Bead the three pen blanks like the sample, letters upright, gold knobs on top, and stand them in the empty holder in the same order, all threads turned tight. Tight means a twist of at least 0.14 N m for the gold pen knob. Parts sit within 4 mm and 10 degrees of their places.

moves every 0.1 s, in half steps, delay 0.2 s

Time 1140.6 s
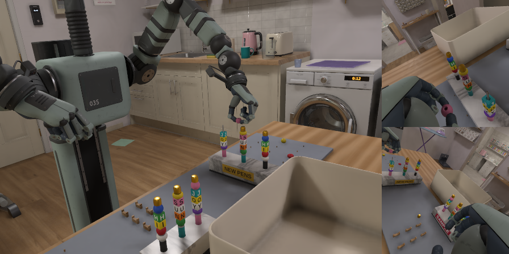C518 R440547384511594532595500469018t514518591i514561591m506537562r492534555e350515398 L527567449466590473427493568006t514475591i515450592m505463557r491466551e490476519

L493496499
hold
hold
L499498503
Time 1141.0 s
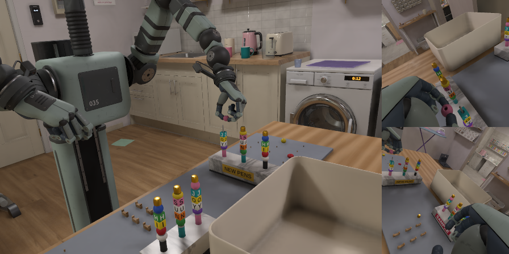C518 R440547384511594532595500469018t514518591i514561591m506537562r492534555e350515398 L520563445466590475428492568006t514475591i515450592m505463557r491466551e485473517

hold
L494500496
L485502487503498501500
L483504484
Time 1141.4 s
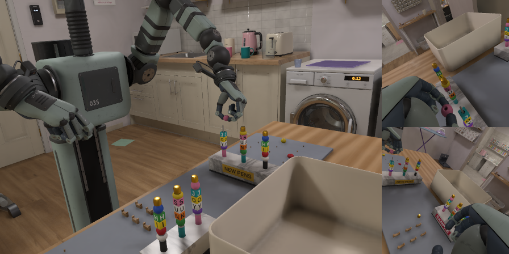C518 R440547384511594532595500469018t514518591i514561591m506537562r492534555e349515398 L520563445465590475428492569006t514475591i515450592m505463557r491466551e485473517

L485508487503500501500
L493512495
L497514499
L499516503
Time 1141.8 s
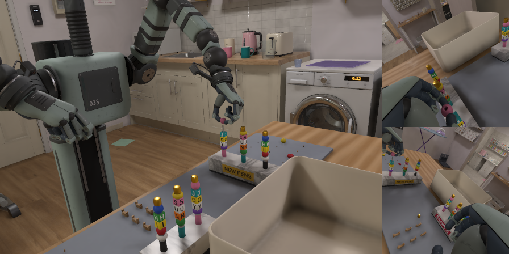C518 R440547384511594532595500469018t514518591i514561591m506537562r492534555e349515398 L517564442465591476427490568006t514475591i515450592m505463557r491466551e483474514

L499520503
L499520503t500499499i500501499
Lt500501500i500501500
Li500499500
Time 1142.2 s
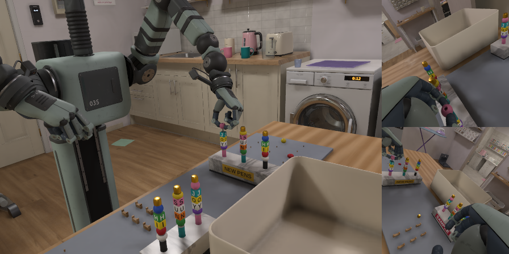C518 R440547384511594532595500469018t514518591i514561591m506537562r492534555e350515398 L517568441465591476427490568006t514475591i515450592m505463557r491466551e485475512

hold
Lt500501500i500498500
Lt500502500
Lt499505500i499495500
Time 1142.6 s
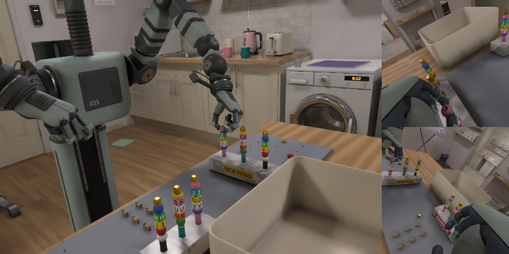C518 R440547384511594532595500469018t514518591i514561591m506537562r492534555e349515398 L517570441465591476427490568007t514476591i515449592m505463557r491466551e485476512

Lt500506500i499492499m500500502r500500502
Lt500503500m500500504r500500503
Lr500500504
Li500499500m500500503
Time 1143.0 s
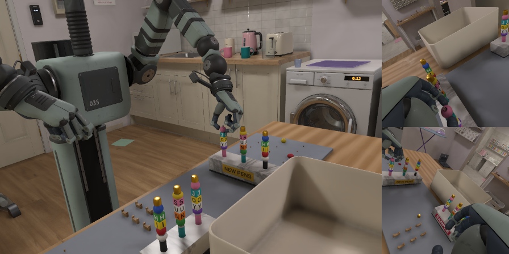C518 R440547384511594532595500469018t514518591i514561591m506537562r492534555e349515398 L517570441465591476427490568014t514480591i514445592m505463558r491466551e485476512

hold
Lr500500501
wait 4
L503500505
hold
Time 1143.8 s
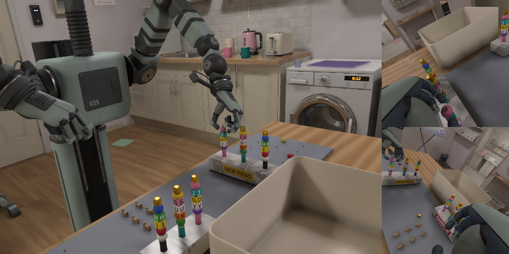C518 R440547384511594532595500469018t514518591i514561591m506537562r492534555e349515398 L517570441465591476427490568016t514481591i514441591m505463562r491466555e485476512

hold
hold
R516518506500506500500t500503500i500497500 L513484518
R537540509502512499500t500502499i500498499 L525468539500502500500
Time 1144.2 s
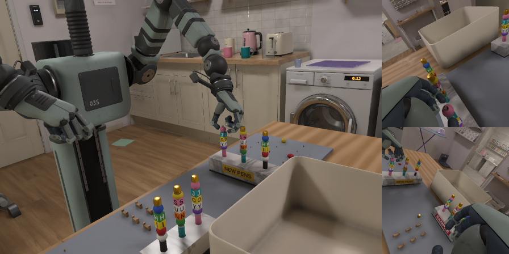C518 R440547384511594532595500469018t514518591i514561591m506537562r492534555e349515398 L517570442465591476427490568016t514481591i514441591m505463562r491466555e486476512

R560562513504516498500t500501500i500499500 L535456568496514497500
R574578515504520498500t500499500i500499500 L534450590497528493500
R581588516504524498500t500502500i500497500m500500499e551524478 L537446604496534491500
R581590516503526496500t501500500i500499500m499500500 L534446608496536491500
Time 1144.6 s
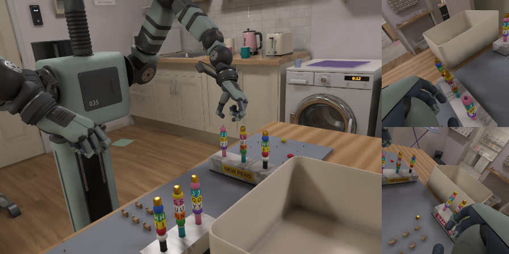C518 R449558386514593533592500460015t514520590i514559591m506537562r492534555e352516396 L523563452465591478432492573016t514481591i514441591m505463562r491466555e487473519

R580592515505526496500t500501500i500499500 L533446606496536491500
R580590515505526496500t500503499i500497499m500500499r500500499 L531450601497534490500
R579590513503526496500t500501500i500500501m500500501r500500501 L525460579499526494500
R572584512503524496500 L516472552498518496500
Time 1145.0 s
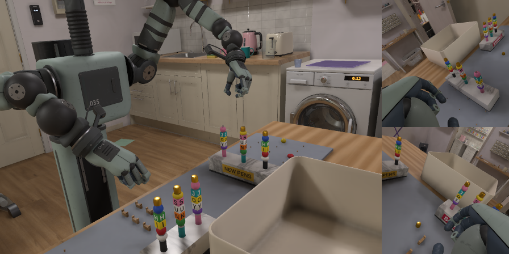C518 R467577389522592533583500445013t514521590i514557591m505537562r492534555e365521392 L530552474467593484452499588016t514481591i514441591m505463562r491466555e488470538

R555564509501518497500i500501501m500500501r500500501 L506488526
R537542507501512497500
R517518503 L496498502
R503504501 L497498499502500499500
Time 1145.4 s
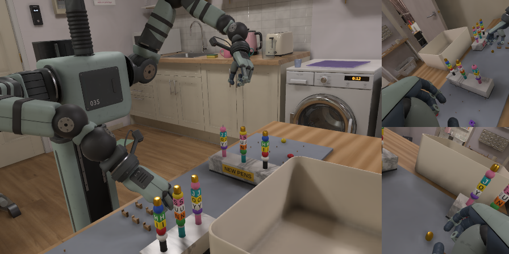C518 R481593392528591531574501433012t514522590i514557592m505537562r492534556e381526390 L533547484468594486462501593016t514481591i514441591m505463562r491466555e488471547

hold
hold
L498498501
hold
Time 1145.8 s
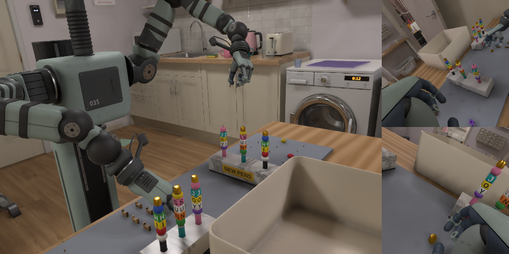C518 R483594392529591531573500432012t514522590i514557592m505537562r492534556e384528390 L533547484468594487462500593016t514481591i514441591m505463562r491466555e488470547

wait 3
R510514502
R519530507
R517534507e525524501
R506526504e511526499
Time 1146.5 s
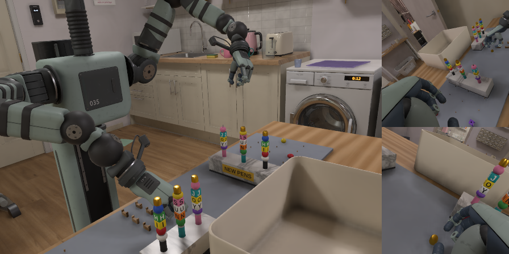C518 R484596392529591531573500432012t514522590i514557592m505537562r492534556e385528390 L533547484469594487462500593016t514481591i514441591m505463562r491466555e488470547

R501514502e506516499
Re506504499
hold
Rt500501500i500498500
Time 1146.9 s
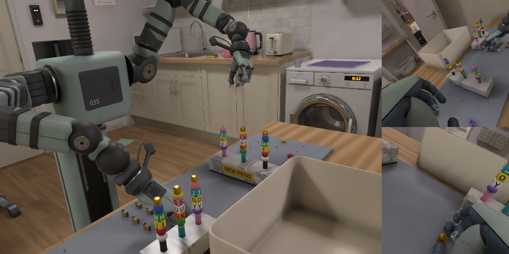C518 R486601392529591531573500432012t514522590i515557592m505537562r492534556e387532390 L533547484469594487462500593016t514481591i514441591m505463562r491466555e488470547

Rt500505500i500495500
hold
Ri500495500
Ri501495500
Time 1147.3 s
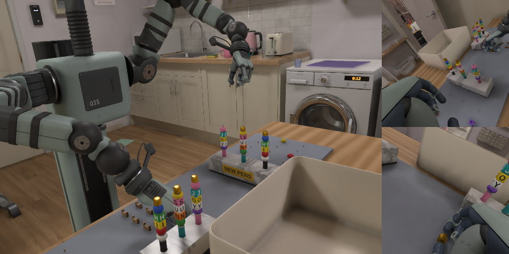C518 R486601392529591531573500432010t514523590i515555592m505537562r492534556e388532390 L533547484468594487462500593016t514481591i514441591m505463562r491466555e488471547

Ri501495500
Rt500503500i501495500
Rt500503500i500495500
Rt500500499i500499499
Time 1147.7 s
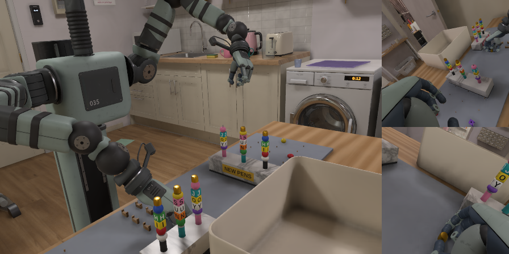C518 R486601393529591531573500432005t515525590i516549592m505537562r492534556e388532390 L533547484468594487462500593016t514481591i514441591m505463562r491466555e488471547

Rt500502499i500497498m500500499r500500499
Rt500505498i501495497m500500497r500500497
Rt500506498i501495497
Rt500507498i501494497m500500497
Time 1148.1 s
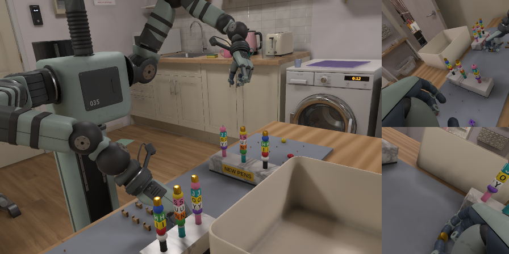C518 R486601392529591531573500432004t515526590i515548591m505537562r492534555e388532390 L533547484468594487462500593016t514481591i514441591m505463562r491466555e488471547

Rm500500497r500500498
Rr500500498
Rm500500497r500500498
hold
Rm500500498r500500498
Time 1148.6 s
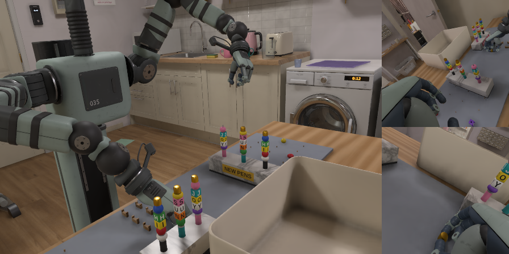C518 R486601393529591531573500432003t515526590i515547591m505537557r492534552e388532390 L533547484468594487462500593016t514481591i514441591m505463562r491466555e488471547

R497492499m500500498r500500498
R498480501
R505460511t500505498i501494497m500500498r500501498
R513444527t501503499i501496499m500501499
R531436556499500498500t500502499i500497499m500501500
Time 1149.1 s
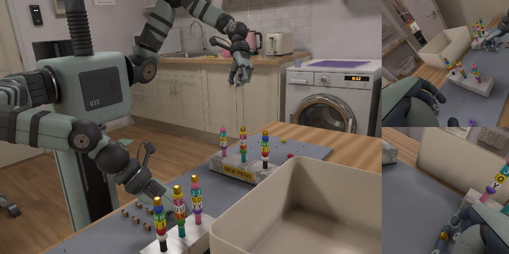C518 R486599392529591531573500432003t514527590i515547592m505537554r492534549e387531390 L533547484468594487462500593016t514481591i514441591m505463562r491466555e488471547

R548436581m500500501r500501501
R559438594499500498500m500500502 L499500503
R560440597498500496500t500503499e578468529
R558440597e579470535
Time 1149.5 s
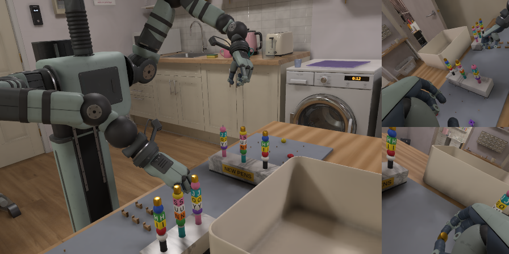C518 R492587403529590531573499432003t514526590i515548592m505538554r492535548e394524392 L533547484469594487462500593016t514481591i514441591m505463562r491466555e488470547

R557440595499500498500
R556440593498500496500
R552444590
R540454569
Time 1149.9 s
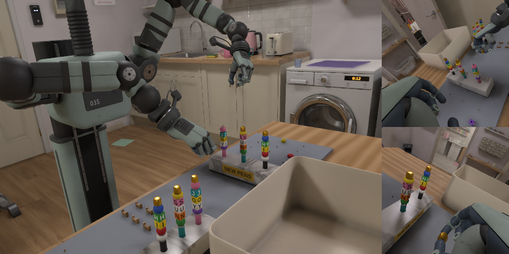C518 R505575423531590530573498432003t514526590i515548592m505537555r492536549e410516400 L533547484468594487462500593016t514481591i514441591m505463562r491466555e488470547

R528468549499500498500
R511482523
hold
R497498499
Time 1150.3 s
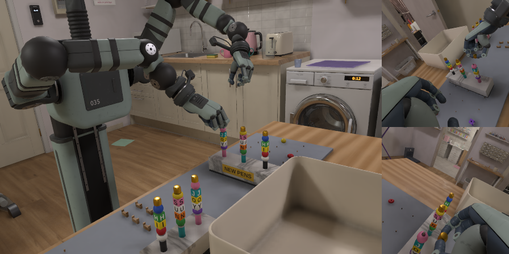C518 R514565439532590529573496432003t514526590i515548592m505537555r492536549e422509410 L533547484468594487462500593016t514481591i514441591m505463562r491466555e488470547

hold
R499500503
R505500511
R512502516503500501500e519512513
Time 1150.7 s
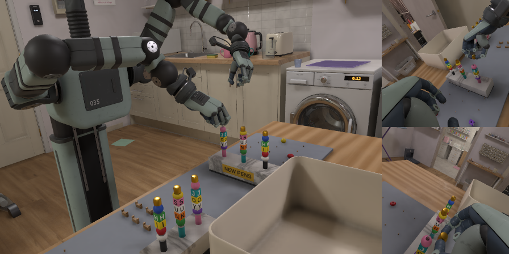C518 R515564439533590529573496432003t514526590i515548592m505537555r492536549e423509411 L533547484468594487462500593016t514481591i514441591m505463562r491466555e488470547

R512506516
R508508512503500501500
R502506508
R497506504t501502499m500500501
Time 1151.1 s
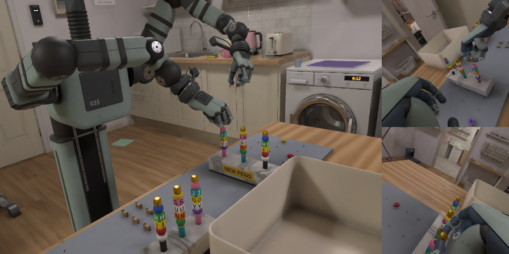C518 R517565442532590530573497432003t514526590i515548592m505537555r492536549e426510413 L533547484468594487462500593016t514481591i514441591m505463562r491466555e488471547

R497504499t500501500i500499500m500500501
Rt500499500i500501500m500500499
Rm500500499
Rt500499500i500501500
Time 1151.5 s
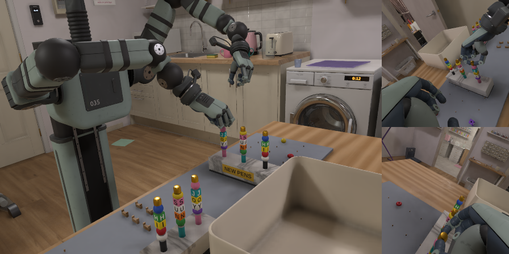C518 R518567443532590531573498432003t515526590i515548592m505537556r492536549e426511414 L533547484468594487462500593016t514481591i514441591m505463562r491466555e488471547

Rt500498500i500501500
Rt500496500i500503500
Rt499493501i499508500m500500502r500499502
Rt500496500i499508499m500500505r500499504
Rt500499500m500499506r500499504
Rt500502500r500499504
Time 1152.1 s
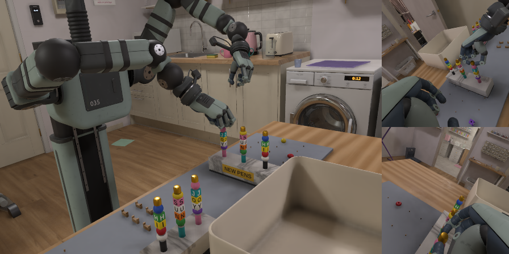C518 R518567443532590531573498432010t514521590i515552592m505537555r492535549e426511414 L533547484468594487462500593016t514481591i514441591m505463562r491466555e488471547

Rm500500503
hold
Rr500500501
hold
hold
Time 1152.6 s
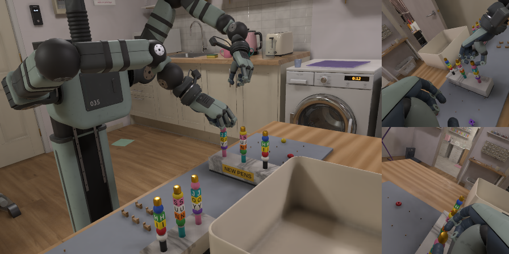C518 R518567443532590531573498432013t514521591i514558591m505537562r492534555e426511414 L533547484468594487462500593016t514481591i514441591m505463562r491466555e488471547

hold
R496498500
hold
R496498500
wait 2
R485486487
R473476475
R468476471500500500500
R470486475
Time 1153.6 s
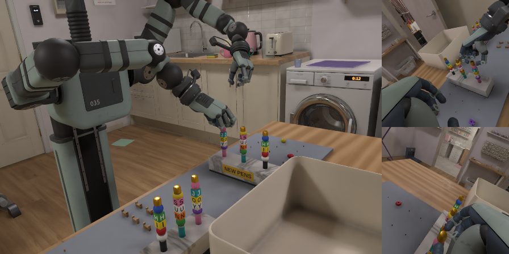C518 R517566442532590531573498432013t514521591i514558591m505537562r492534555e425510413 L533547484468594487462500593016t514481591i514441591m505463562r491466555e488471547

R481494485
hold
hold
hold
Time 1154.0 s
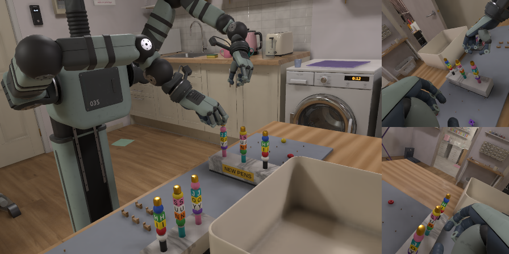C518 R512563437532590531573498431013t514521591i514558591m505537562r492534555e420508409 L533547484468594487462500593016t514481591i514441591m505463562r491466555e488471547

hold
Rt500500501i500501502
Rt501495507i499507509
Rt500484513i498519513
Rt502473512i499525510
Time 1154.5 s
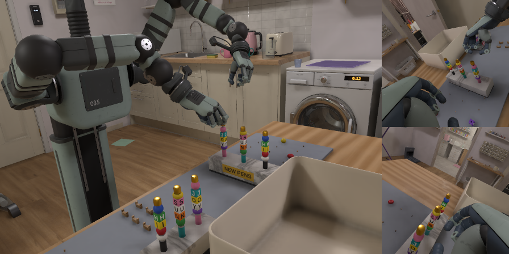C518 R512563437532590531573498432014t514521591i514558593m505537562r492534555e420508409 L533547484468594487462500593016t514481591i514441591m505463562r491466555e488471547

Rt500473506i500521504
Rt498482500i501512500
Ri500506499
hold
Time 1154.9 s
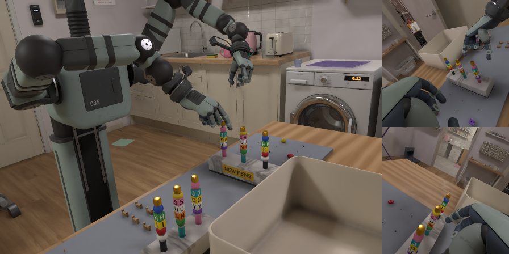C518 R512563437532590531573498432054t515494604i513585605m505537562r492534555e420508409 L533547484468594487462500593016t514481591i514441591m505463562r491466555e488471547

hold
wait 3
Le513508523
Le517516545
Le521522552
